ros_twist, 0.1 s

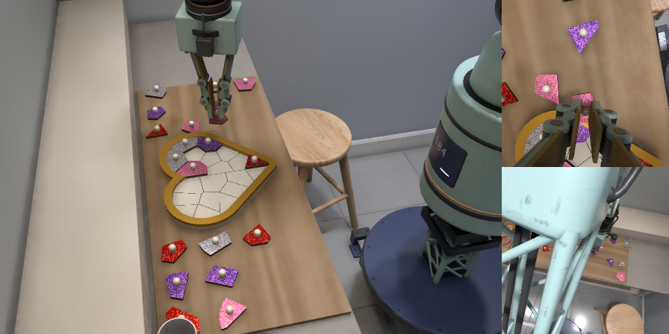R 656 -153 94, -1 -1 -100, -93 37 0, 11. Base. Camera 772 752 783, -15 -70 -70, -98 22 -1

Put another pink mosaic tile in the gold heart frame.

twist: {linear: {x: 0.103, y: 0.103, z: -0.002}, angular: {x: 0.05, y: -0.01, z: -1.33}}
gripper: {position: 0.000}
cmd_vel: {linear: {x: 0.000, y: 0.000}, angular: {z: 0.00}}
